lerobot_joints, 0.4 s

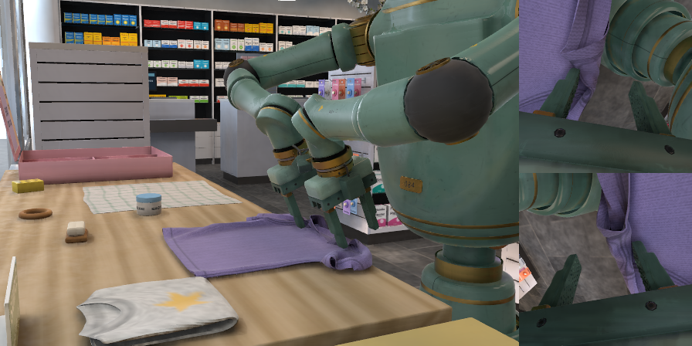R joints 80 40 -104 123 114 -94 22, 270 -145 29, -38 1 -93, 93 -1 -38, 61. L joints 75 14 -97 108 117 -100 35, 269 3 30, -38 0 -92, -92 -1 38, 58. Torso joints 308. Base. Camera 781 738 267, -40 -90 -15, -91 40 1
{"right_j1.pos": 80.0, "right_j2.pos": 40.5, "right_j3.pos": -104.2, "right_j4.pos": 123.5, "right_j5.pos": 114.2, "right_j6.pos": -93.6, "right_j7.pos": 21.8, "right_grip.pos": 55, "left_j1.pos": 74.6, "left_j2.pos": 14.1, "left_j3.pos": -97.3, "left_j4.pos": 107.8, "left_j5.pos": 117.3, "left_j6.pos": -100.1, "left_j7.pos": 35.4, "left_grip.pos": 53, "t1.pos": 308.2, "forward.pos": 0.0, "left.pos": 0.0, "turn_left.pos": 0.0}

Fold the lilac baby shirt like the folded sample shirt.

{"right_j1.pos": 79.2, "right_j2.pos": 40.9, "right_j3.pos": -105.3, "right_j4.pos": 127.1, "right_j5.pos": 111.7, "right_j6.pos": -92.8, "right_j7.pos": 24.9, "right_grip.pos": 55, "left_j1.pos": 73.2, "left_j2.pos": 14.0, "left_j3.pos": -97.8, "left_j4.pos": 111.1, "left_j5.pos": 115.5, "left_j6.pos": -100.1, "left_j7.pos": 39.0, "left_grip.pos": 53, "t1.pos": 309.3, "forward.pos": 0.1, "left.pos": 0.0, "turn_left.pos": 0.0}
